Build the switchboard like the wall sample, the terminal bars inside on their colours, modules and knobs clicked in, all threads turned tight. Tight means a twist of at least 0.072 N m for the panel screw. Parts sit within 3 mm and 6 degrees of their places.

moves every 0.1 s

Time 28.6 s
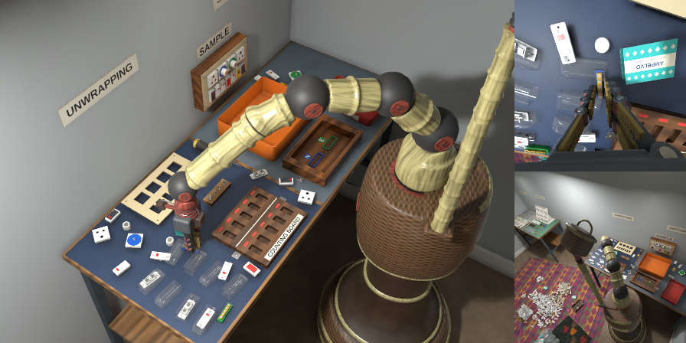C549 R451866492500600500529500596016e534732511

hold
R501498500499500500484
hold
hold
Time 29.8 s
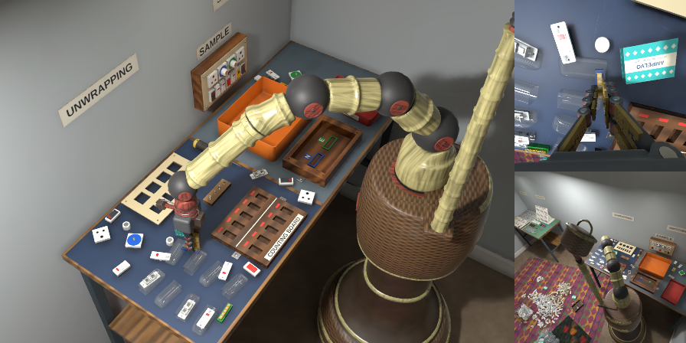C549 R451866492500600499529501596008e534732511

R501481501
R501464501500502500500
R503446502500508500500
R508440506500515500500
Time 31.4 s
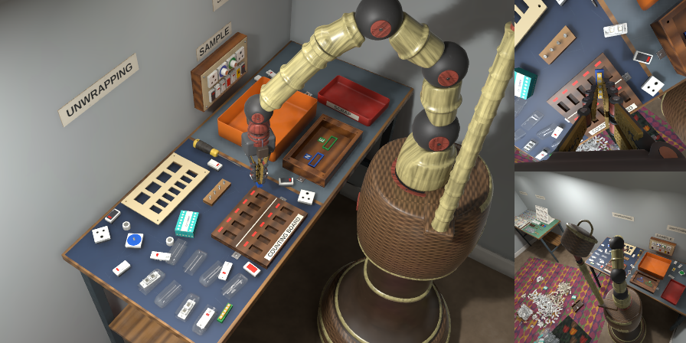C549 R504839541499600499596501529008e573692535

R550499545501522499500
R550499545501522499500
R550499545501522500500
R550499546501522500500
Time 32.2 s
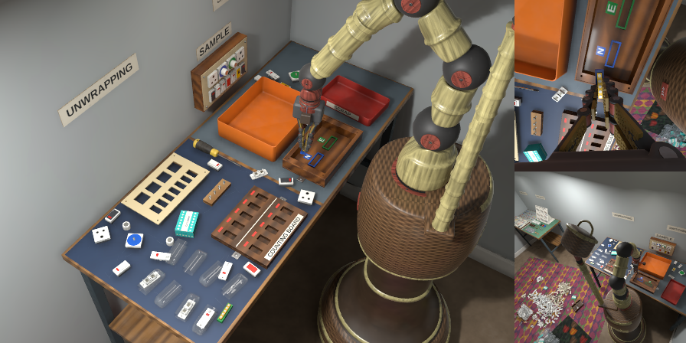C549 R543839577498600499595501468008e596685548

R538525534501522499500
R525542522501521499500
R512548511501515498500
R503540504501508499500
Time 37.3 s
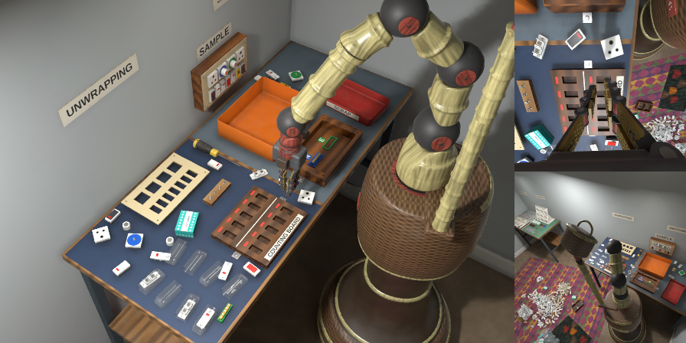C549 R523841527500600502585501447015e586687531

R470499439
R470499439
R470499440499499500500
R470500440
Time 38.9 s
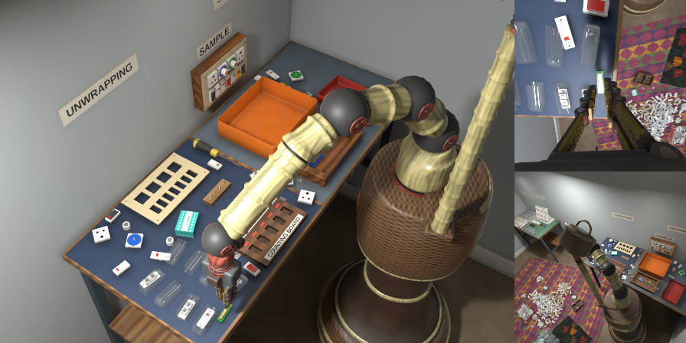C549 R479853440501600501587500451015e552721485

R501523500
hold
hold
hold
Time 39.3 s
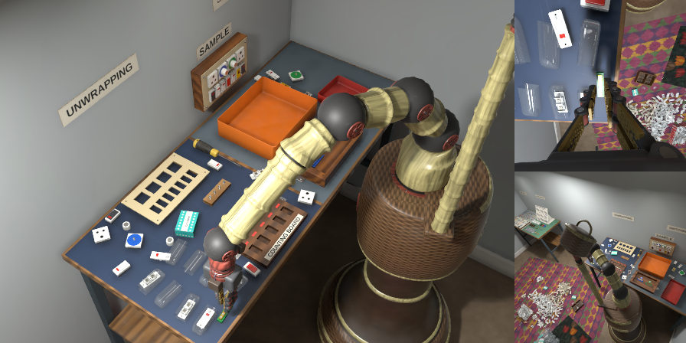C549 R479857440500600500587500451015e551724484

hold
hold
hold
R502498502
hold
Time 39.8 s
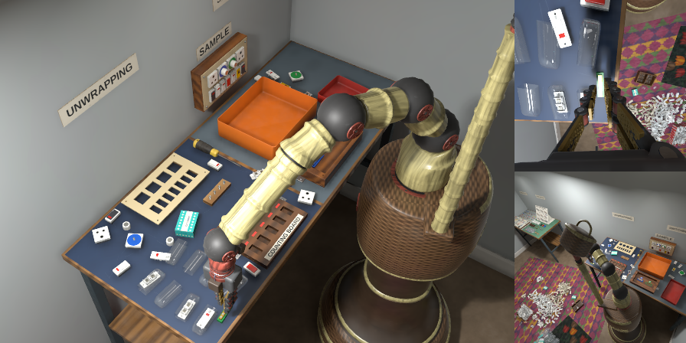C549 R479857440500600500587500451015e551724484

hold
hold
R501508500
R501517500
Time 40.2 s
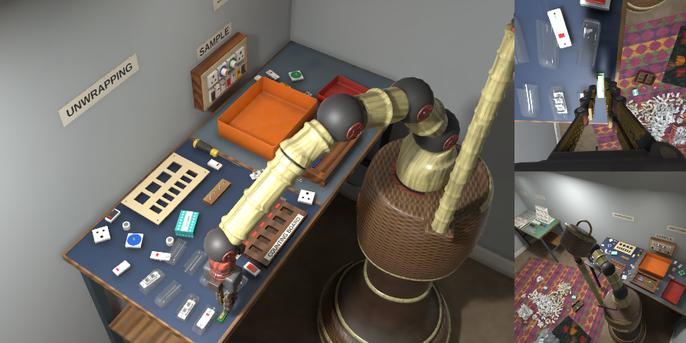C549 R479859440500600500587500451015e550724484

R501521500500501500500
R500516500
R501508501
hold
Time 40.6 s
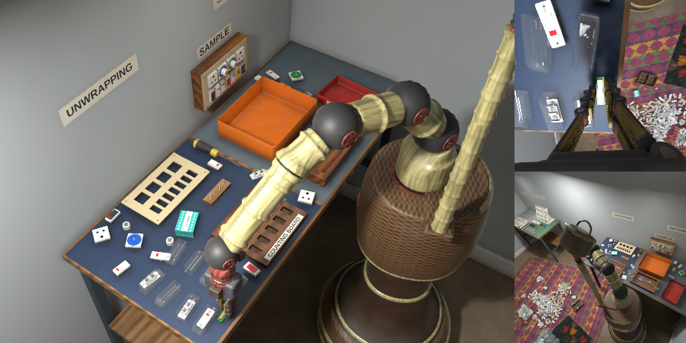C549 R479866440500600500587500450015e548729483

hold
hold
R501498500
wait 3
R501497500
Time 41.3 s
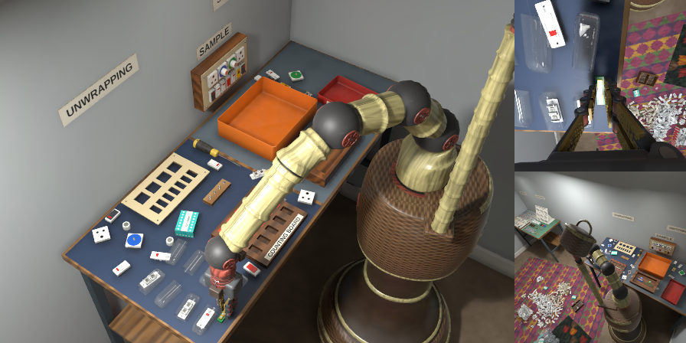C549 R479866440500600500587500450015e548729483

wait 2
R502498501
hold
R502498501499500500485
hold
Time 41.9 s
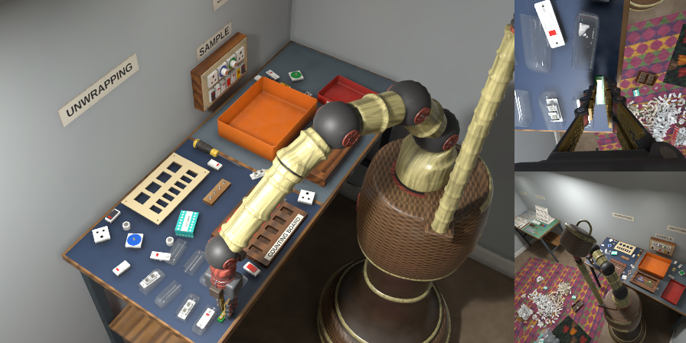C549 R479866440500600500587500450015e548729483

R501498501
hold
hold
hold
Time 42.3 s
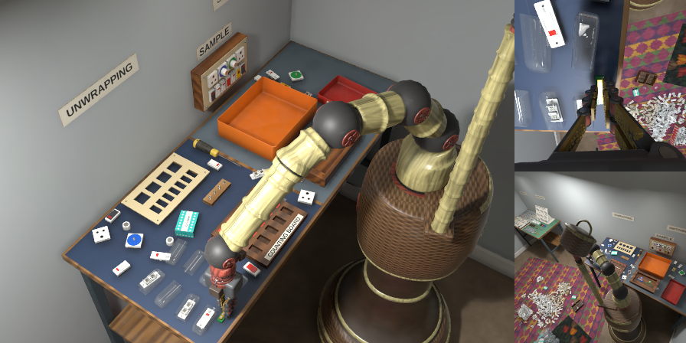C549 R479866440500600500587500450009e548729483

hold
hold
hold
hold
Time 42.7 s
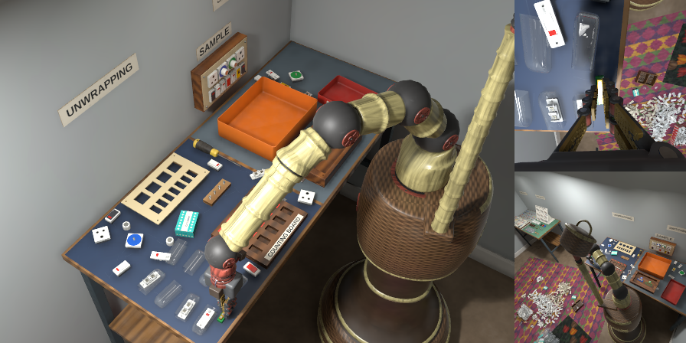C549 R479866440500600500587500450008e548729483

R501488501
R501471501
R502451502
R505438506
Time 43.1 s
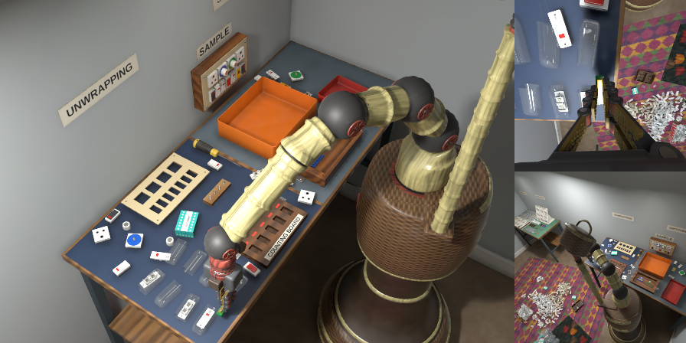C549 R479853440499600499587500450008e551723485

R511441519
R520456537501501499500
R529477553
R533490560
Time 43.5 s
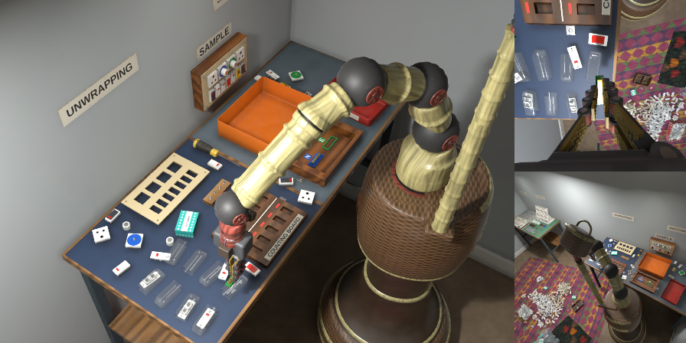C549 R487838455499600499586500450008e560707495

R535497563
R535499562501501500500
R535499562
R534499562
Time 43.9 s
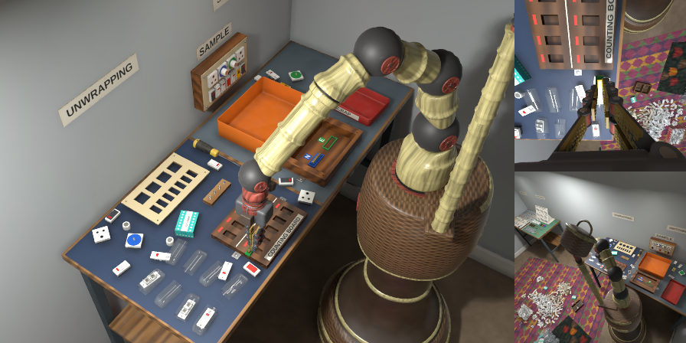C549 R500838480499600499586500449008e570697508

R534499563501501499500
R534500563
R535499562
R535499562
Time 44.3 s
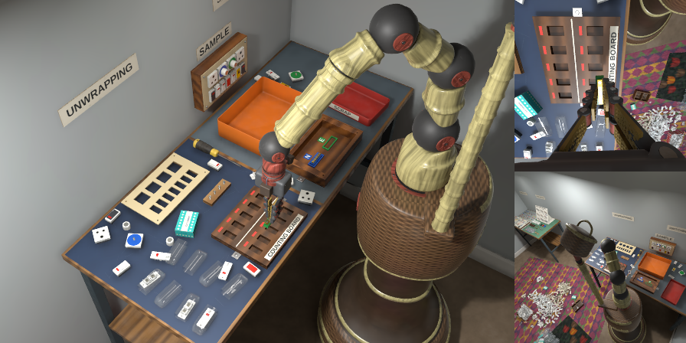C549 R514839505500600499585500448008e579690520

R534499562501501500500
R534499563
R534500563
R534499563501501499500
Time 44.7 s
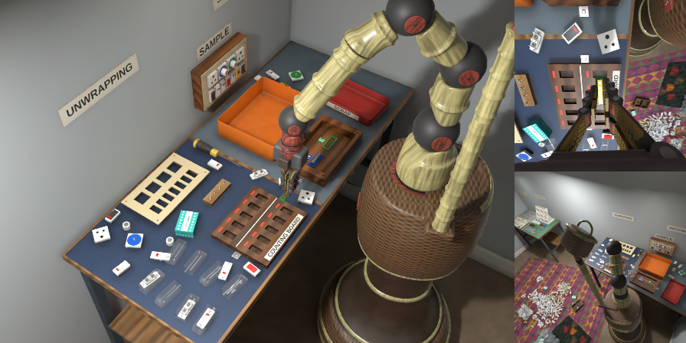C549 R527839530499600499585500447008e589686531

R535499563
R535499563502501499500
R535500563
R534499563502501500500
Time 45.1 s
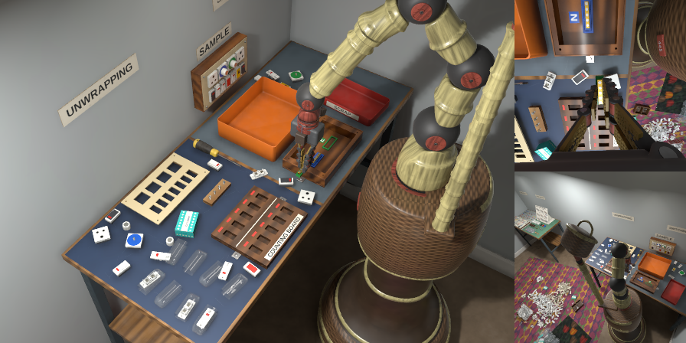C549 R540839554500600499584500446008e597684539

R534499563
R535499564
R535500564502501499500
R535499564
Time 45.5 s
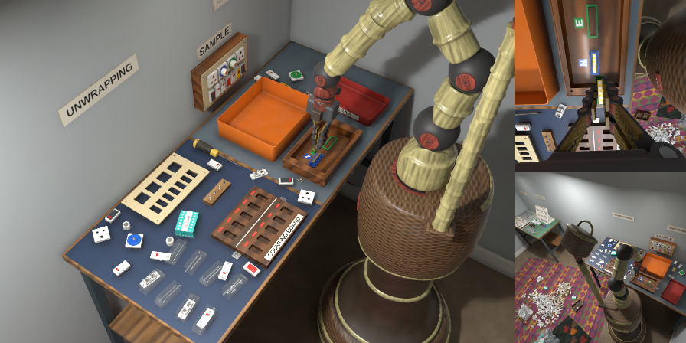C549 R553839579499600498584500445008e603683547

R534500563
R534501563502501499500
R530513555
R524533542
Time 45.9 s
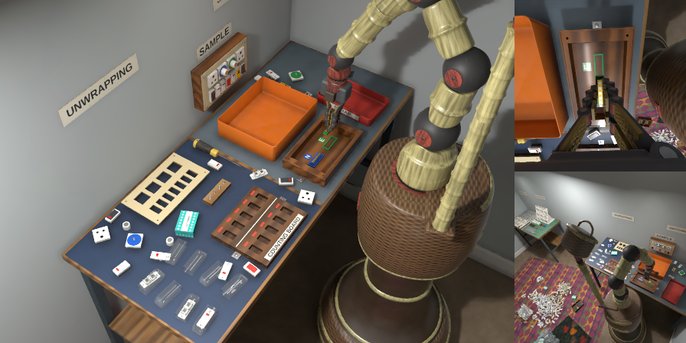C549 R565842602499600499583500444008e604685557

R515547525
R506547511501501499500
R501533503
R501516499
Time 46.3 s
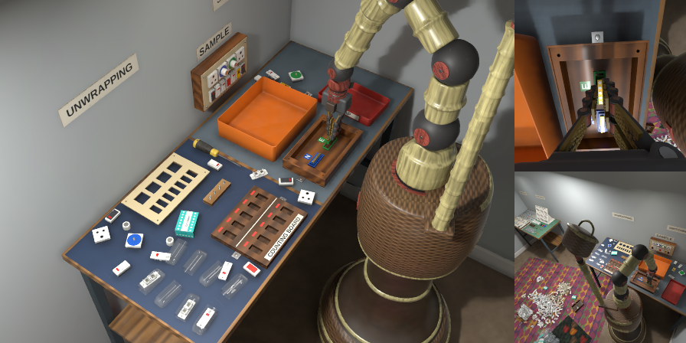C549 R567859607500600499582499443008e596695571

hold
hold
hold
hold
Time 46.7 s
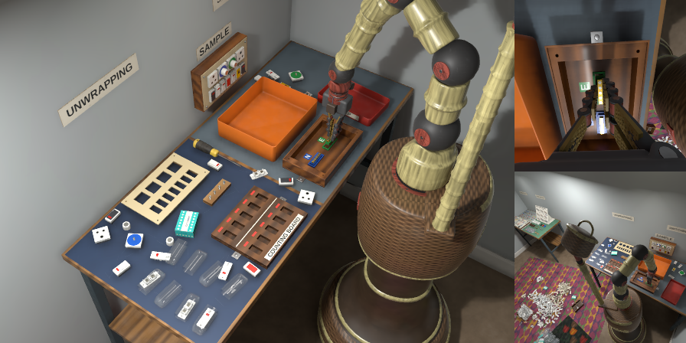C549 R568859607500600500582500443008e595696572

hold
R499499499
R499499498
hold
